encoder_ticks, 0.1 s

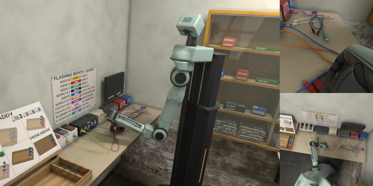R joints 37 6 104 -45 -111 124, 325 -387 15, 13 -42 -90, -98 -21 -4, 5, tips 22 39 129, 24 74 130, 8 52 90, -13 48 80. Torso joints 604. Base. Camera 895 952 817, -47 -82 -31, -88 47 7
2466,2116,3230,1537,787,3459,5,22,39,129,24,74,130,8,52,90,-13,48,80,604,0,0,2048

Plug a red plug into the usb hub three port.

2470,2112,3217,1549,803,3472,5,22,39,129,23,74,131,8,52,89,-13,48,80,604,0,0,2048
